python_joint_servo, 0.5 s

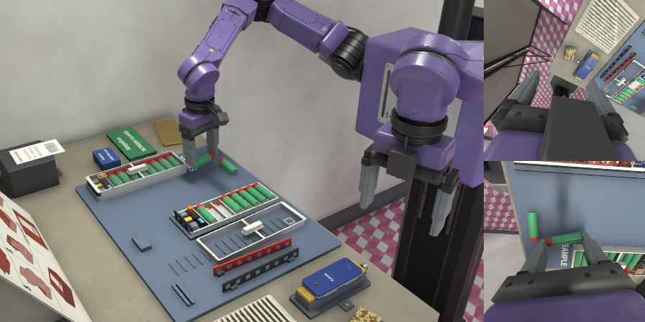R joints 142 59 29 108 85 86 -93, 474 -341 870, 0 -1 -100, 98 19 -1, 65. L joints 145 38 47 85 -14 -112 84, 522 256 1067, 0 0 -100, 27 -96 0, 94. Torso joints 647. Base. Camera 1071 599 1505, -52 -68 -51, -79 61 0
right.servo_j([2.487, 1.032, 0.510, 1.889, 1.481, 1.493, -1.630])
right.gripper.move(0.065)
left.servo_j([2.527, 0.670, 0.818, 1.488, -0.236, -1.955, 1.458])
left.gripper.move(0.094)
torso.move(0.647)
base.move(0.000, 0.000, 0.000)

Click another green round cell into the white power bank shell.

right.servo_j([2.267, 0.741, 0.733, 1.781, 1.620, 1.406, -2.333])
right.gripper.move(0.055)
